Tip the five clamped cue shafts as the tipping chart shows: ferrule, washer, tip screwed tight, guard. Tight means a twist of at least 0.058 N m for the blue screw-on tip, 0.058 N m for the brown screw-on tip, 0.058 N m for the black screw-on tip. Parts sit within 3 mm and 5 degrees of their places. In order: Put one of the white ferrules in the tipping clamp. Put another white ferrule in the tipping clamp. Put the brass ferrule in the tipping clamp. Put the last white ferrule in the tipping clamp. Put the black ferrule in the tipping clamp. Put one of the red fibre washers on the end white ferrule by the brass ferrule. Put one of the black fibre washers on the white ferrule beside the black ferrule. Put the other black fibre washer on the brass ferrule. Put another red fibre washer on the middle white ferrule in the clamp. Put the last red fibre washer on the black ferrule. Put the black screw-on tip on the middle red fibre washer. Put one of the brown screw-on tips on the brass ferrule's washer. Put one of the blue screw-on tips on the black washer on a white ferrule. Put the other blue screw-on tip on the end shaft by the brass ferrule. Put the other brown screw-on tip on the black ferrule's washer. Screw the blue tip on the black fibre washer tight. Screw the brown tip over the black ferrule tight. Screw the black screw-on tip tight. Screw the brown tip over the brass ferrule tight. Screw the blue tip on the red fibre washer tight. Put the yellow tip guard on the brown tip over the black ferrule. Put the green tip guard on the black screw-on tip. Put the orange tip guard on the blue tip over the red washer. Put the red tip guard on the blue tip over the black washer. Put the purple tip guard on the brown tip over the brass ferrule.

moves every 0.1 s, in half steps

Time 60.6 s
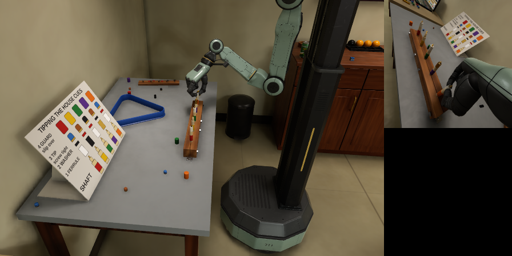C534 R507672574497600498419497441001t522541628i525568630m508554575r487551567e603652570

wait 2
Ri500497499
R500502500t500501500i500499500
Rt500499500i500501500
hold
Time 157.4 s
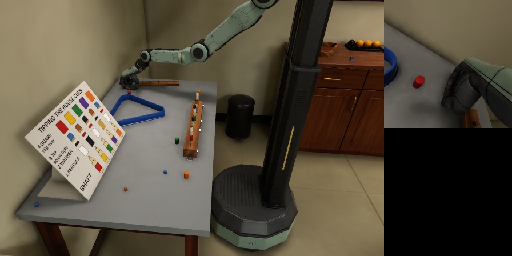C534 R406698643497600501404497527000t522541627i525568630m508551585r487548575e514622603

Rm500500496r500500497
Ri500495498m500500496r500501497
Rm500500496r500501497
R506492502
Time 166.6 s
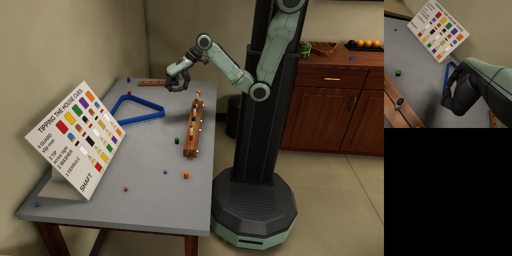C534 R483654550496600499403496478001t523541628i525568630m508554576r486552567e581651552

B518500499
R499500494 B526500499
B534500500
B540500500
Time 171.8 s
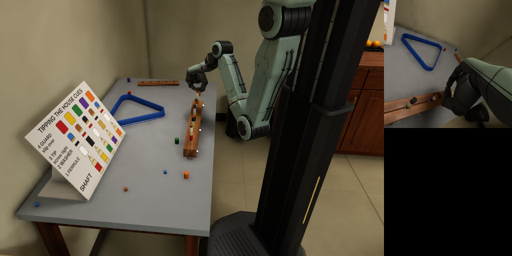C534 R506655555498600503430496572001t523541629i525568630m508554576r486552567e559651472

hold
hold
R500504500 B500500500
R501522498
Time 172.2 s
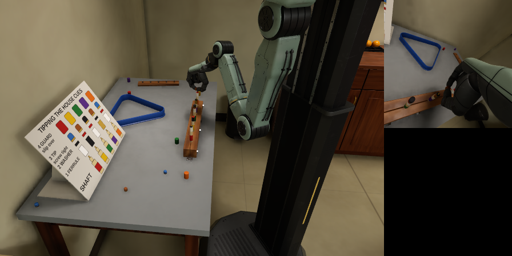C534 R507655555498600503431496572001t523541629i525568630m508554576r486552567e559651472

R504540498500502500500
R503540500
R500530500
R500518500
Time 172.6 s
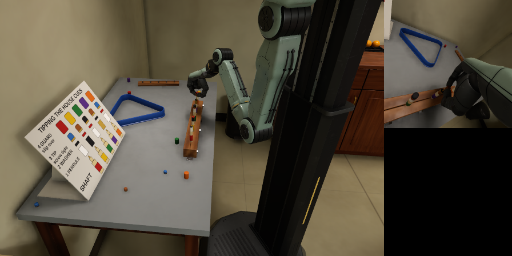C534 R507663555498600503432496573001t523541629i525568630m508554576r486552567e561652467

R500508500
R500504500
hold
hold
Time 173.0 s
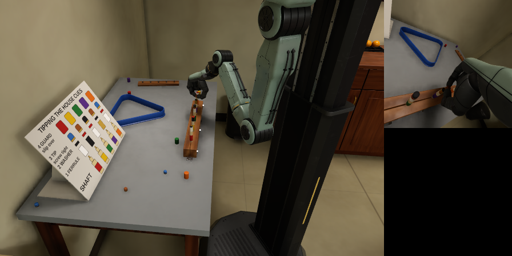C534 R507664555498600503432496573001t523541629i525568630m508554576r486552567e562652466

hold
hold
R498504499
R497508498
R497508498
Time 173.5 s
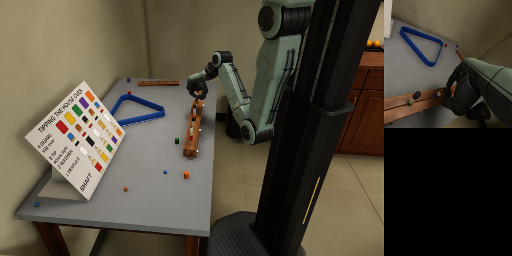C534 R507665555498600503432496573001t523541629i525568630m508554576r486552567e562652466

R500506500
R502506501
R500506500
R500504500
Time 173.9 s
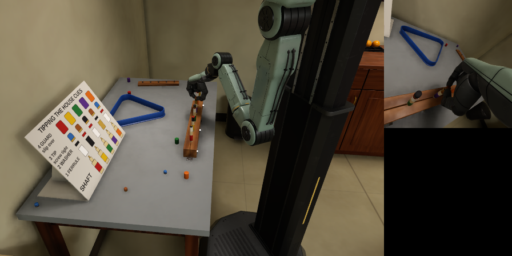C534 R507666555498600503432496573001t523541629i525568630m508554576r486552567e562652465

R500504500
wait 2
R500504500i500497499
Rt500501500i500499500
R500504500t500499500i500501500
hold
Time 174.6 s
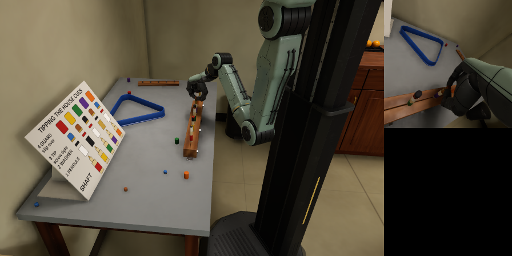C534 R507667555498600503432496573003t522540628i525569630m508554576r486552567e562652465

Rt500499500i500501500
Rt500499500i500501500
Rt500497500i500503500
R500498500t500493500i499508500m500499504r500498503
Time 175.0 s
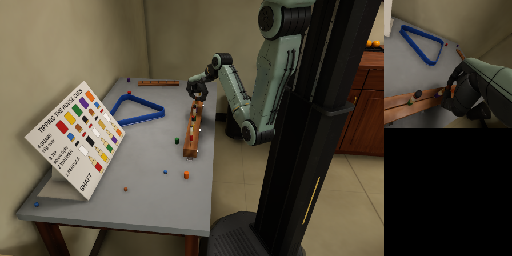C534 R507667555498600503432496573006t522537628i525571630m508554576r486552568e562652465

R495486496m500499507r501497507
R490472490t500498500m500500507r501497508
R474468474500498500500m500500507r500499507
R457470454501496498500m500499506r500500505
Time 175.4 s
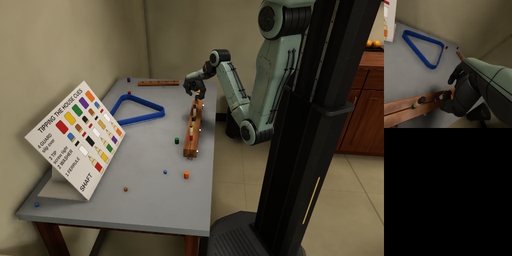C534 R504662552498600503431496573012t522534628i524577630m508554584r487549576e561652466

R439478438504494495500m500499505
R430488429504492495500r500500502
R426494424504490495500
R426498424505488496500
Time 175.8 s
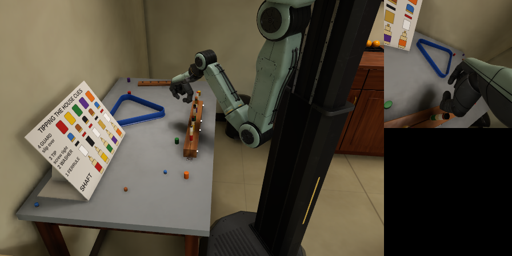C534 R490659537502600506427497569012t522534628i524578630m508553589r487549579e561652463

R426500424505488496500
R429500424505488496500
R429498424505488496500
R430494422502488497500
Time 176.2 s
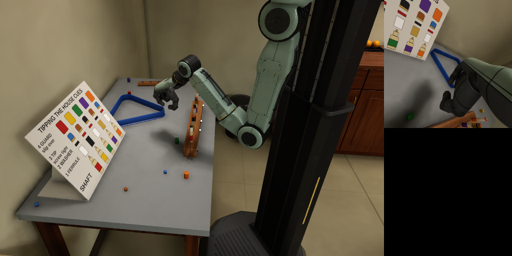C534 R472659518505599512421496561012t522534628i524578630m508553589r486549579e558652462

R432492421502488497500
R432490421505488496500
R432486421505488496500
R433486419504488498500
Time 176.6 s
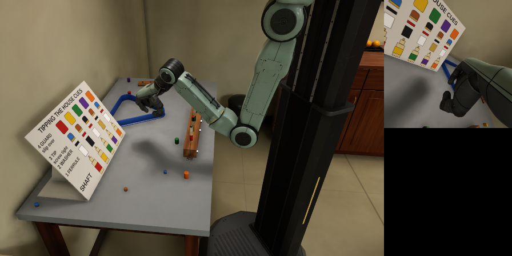C534 R459656503507598517416497554012t522534628i524578630m508553589r486549579e550651462

R436484419504486498500
R437482420505486496500
R437480420505486496500
R436478419504486498500
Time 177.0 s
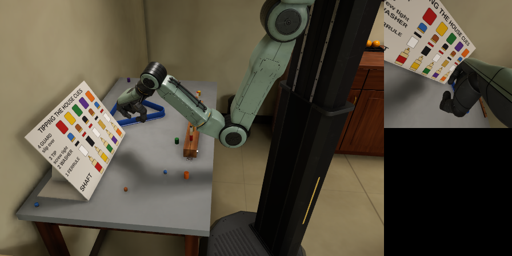C534 R443652482507597522410497544012t522534628i524578630m508553589r486549579e538648459

R436478419504486498500
R436476421507486497500
R435474423507486497500
R435474423506484499500
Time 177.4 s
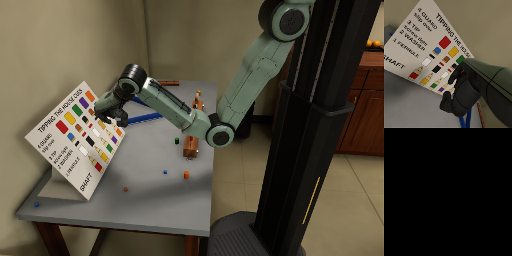C534 R429647465507596528406497535012t522534628i524578630m508553589r486549579e524643453

R434472425506484499500
R431470428506484499500
R429468431506482499500
R428466433506482499500
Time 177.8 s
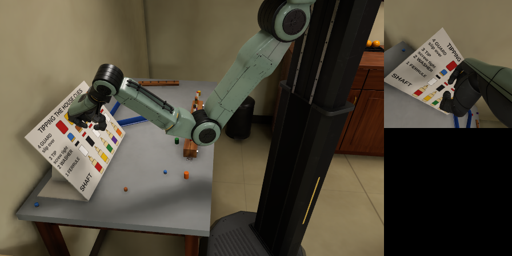C534 R413640449505594534403497522012t522534628i524578630m508553589r486549579e511636445

R427464434506482499500
R425464436504482501500
R423462439506482502500
R422460444506480502500
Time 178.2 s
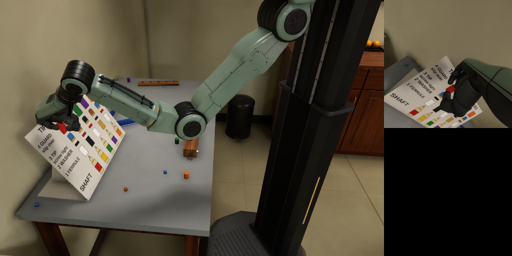C534 R396631436501592540400497509012t522534628i524578630m508553589r486549579e498624437

R421464445506480502500
R417474447506480502500
R419496448506480502500
R425520450505480504500
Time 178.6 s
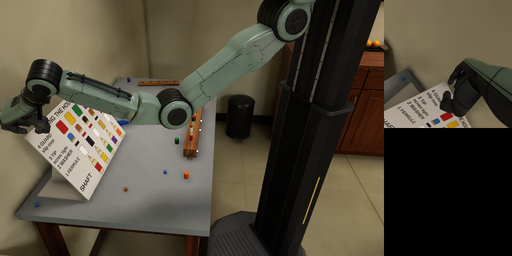C534 R380627425497590544400498496012t522534628i524578630m508553589r486549579e487609431

R436550459505478504500
R449576468505476504500
R465594480505476504500
R477600488505478504500
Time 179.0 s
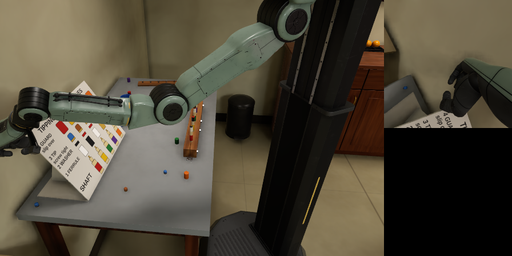C534 R369642417489587547402498480012t522534628i524578630m508553589r486549579e484604429

R488592493504480505500
R496576499504482505500
R500556503502486504500
R499536504500492503500
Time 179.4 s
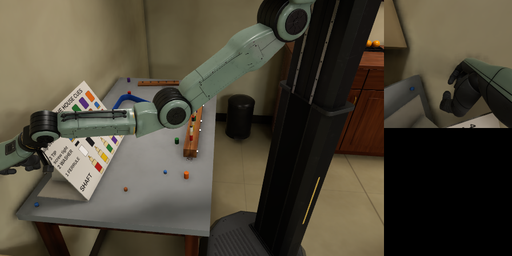C534 R367659416480585548406497467012t522534628i524578630m508553589r486549579e486608430

R500518503
R500506500
R500502500
hold
hold
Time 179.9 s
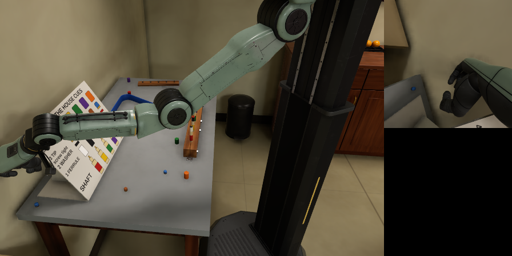C534 R366660416480585548406497466012t522534628i524578630m508553589r486549579e487609431

R500506500e500506500
R500520500e500520500
R500534500e500534500
R500544500e500540500
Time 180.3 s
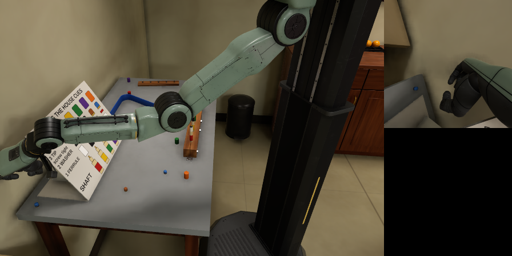C534 R367664416480585548406497466012t522534628i524578630m508553589r486549579e487613431

R500550500e500540500
R500546500e500540500
R500542500e500540500
R500540500e500540500
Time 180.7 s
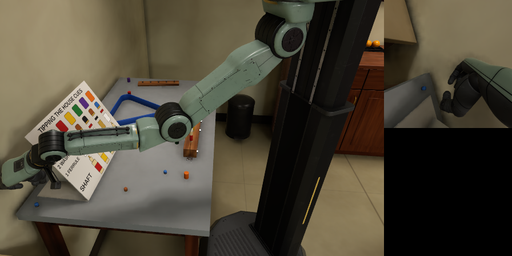C534 R366675416480585548406497466012t522534628i524578630m508553589r486549579e487622431

R500538500e500540500
R500538500e500542500
R500540500e500542500
R500540500e500542500
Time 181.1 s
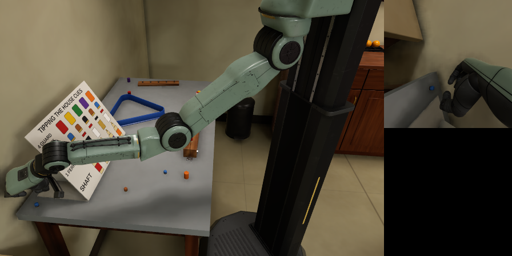C534 R366684416480585548406497466012t522534628i524578630m508553589r486549579e487631431

R500536500e500542500
R500528500e500542500
R500516500e500526500
hold
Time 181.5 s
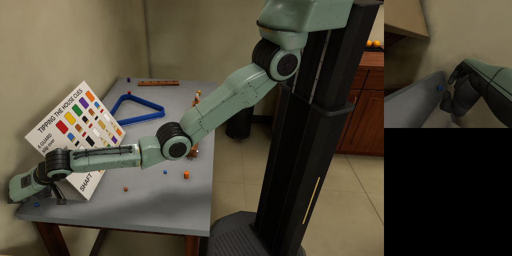C534 R366691416480585548406497466012t522534628i524578630m508553589r486549579e487640431

hold
hold
hold
hold
hold
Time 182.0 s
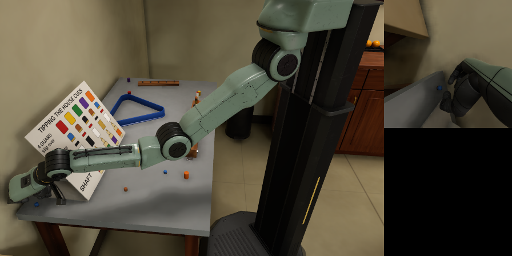C534 R366690416480585548406497466012t522534628i524578630m508553589r486549579e487639431

hold
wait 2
R503510500
R506518499501500498500
R504524498
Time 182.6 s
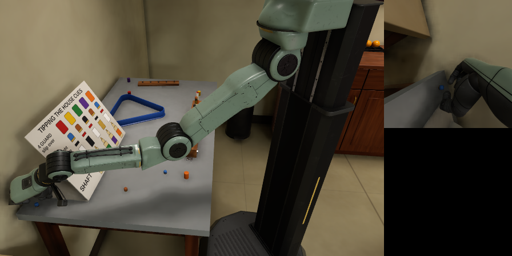C534 R367692416480585548406497466012t522534628i524578630m508553589r486549579e487640431

R501522498
R500518500
R500514500
R500508500
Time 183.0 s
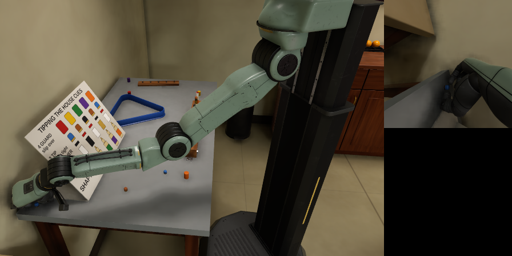C534 R367696416480585549406497466012t522534628i524578630m508553589r486549579e486639430

R500504500
Ri499501501
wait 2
Rt500503501i500497501
Rt500505500i500495500
hold
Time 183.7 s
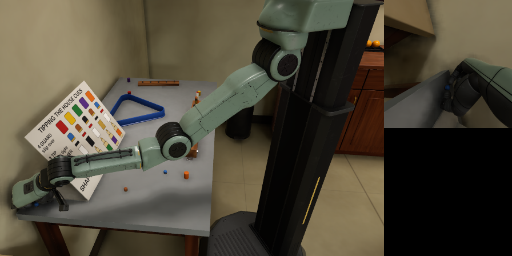C534 R367696416480585548406497466008t522537629i523576631m508553589r486549579e486639430

Rt500503500i501495500
Ri501495500
Rt500501500
Rt500502500i500495500
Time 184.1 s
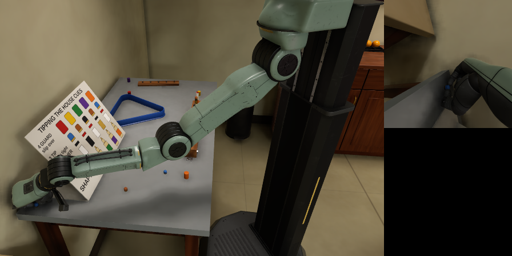C534 R367696416480585548406497466003t522540629i524570630m508553589r486549579e486639430

Rt500503500i500495500
Rt500500499i500499500
Rt500502498i500499498m500500499r500500499
Rt501504497i501497497m500500496r500500496
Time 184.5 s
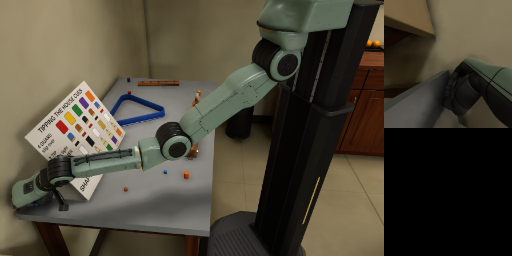C534 R367696416480585548406497466002t522540628i524569630m508553589r486549579e486639430

hold
Rt501505499i501496499m500500496r500500496
Rm500500496r500500497
Rt500504499m500500496r500500497
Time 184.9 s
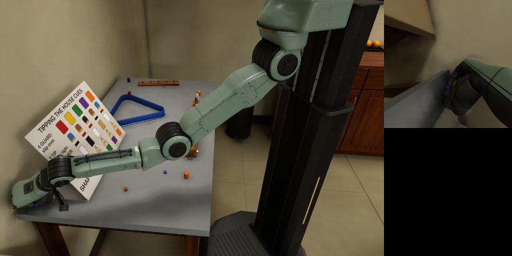C534 R367696416480585548406497466000t522541628i525569629m508553584r487549574e486639430

Rm500500496r500501497
Ri500495499m500500496r500501497
R502500501
R502490501m500500497r500501497e502488501
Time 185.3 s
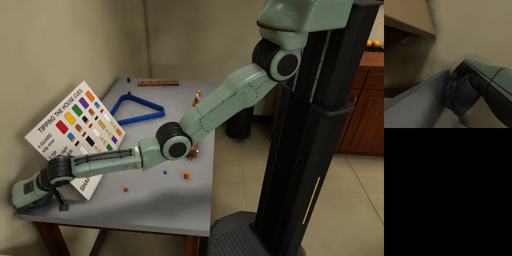C534 R367696416480585548406497466000t522541628i524568630m508553579r486550571e487639430

R500474500e500470500
R500458500t501503499i501497499m500501498r500501498e500462500
R500448500t500502499i500499499m500501501r500500501e502462501
R500452500m500500503r500500502e502462501
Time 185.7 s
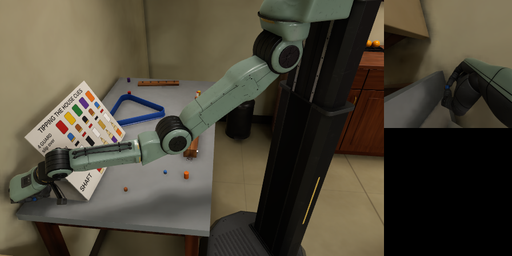C534 R367690416480585549406497466001t522541628i525568631m508553576r486551568e487632431

R500460500m500499504r500499503e500462500
R500464500t501502499e500462500
R500466500e500462500
R500464500e500462500
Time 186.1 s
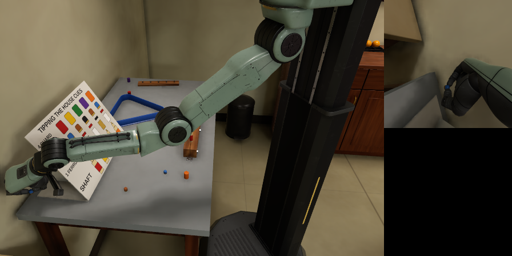C534 R367680416480585549406497466001t522541628i524569630m508553580r486550571e487624431

R500464500e500462500
R500462500e500462500
R500462500e502462501
R500462500e500462500
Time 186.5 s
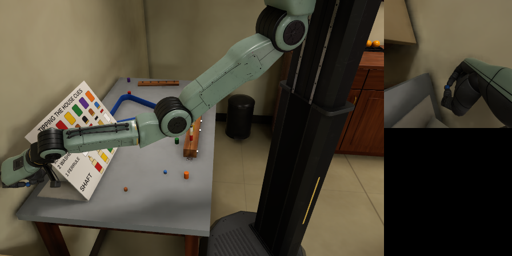C534 R367671416480585549406497466001t522541628i524569630m508553581r486550571e487615431

R500468500m500500501r500500501e500462500
R500480500e500466500
hold
hold
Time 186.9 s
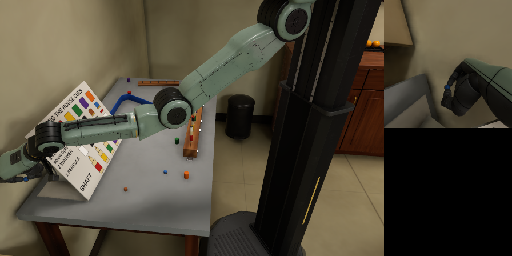C534 R367667416480585549406497466001t522541628i524569630m508552581r486550572e486609430

hold
hold
hold
R518496496500498500500
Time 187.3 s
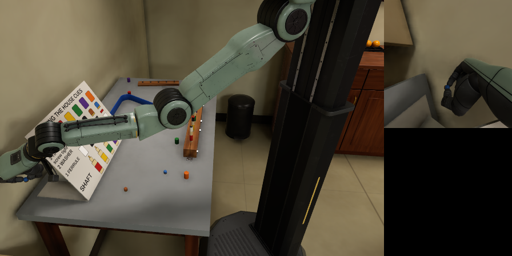C534 R367667416480585549406497466001t522541628i524569630m508552581r486550572e486609430

R539494491
R558494488500498500500t500502500i501497499
R570492489i501496498
R582494486500500500500t500503499m500501498r500500499
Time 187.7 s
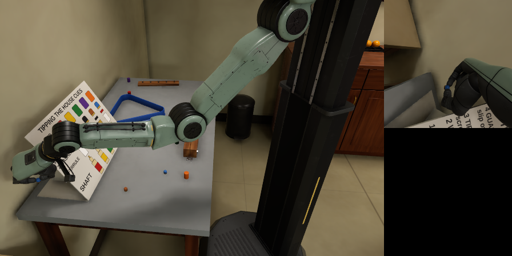C534 R381665413479585548407496464001t522540629i525568630m508553581r486550572e497622432

R592494485t500504498m500501497r500501497
R597494489501504498500t500505498i500496499m500500497
R598492495501506498500t501505498m500500497r500501497
R599492500501508498500t501505498i501495498
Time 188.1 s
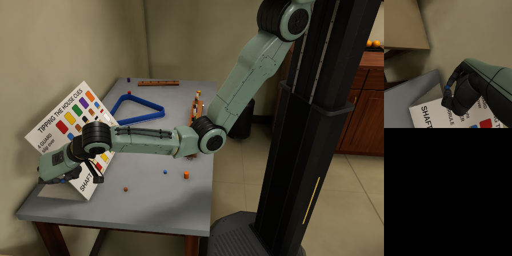C534 R402663411479585548406496466001t522541629i524568630m508553577r486551569e514635434

R600494506501510498500t501506498m500501498
R599494510502512497500
R595494515502512497500
R594494517501512498500
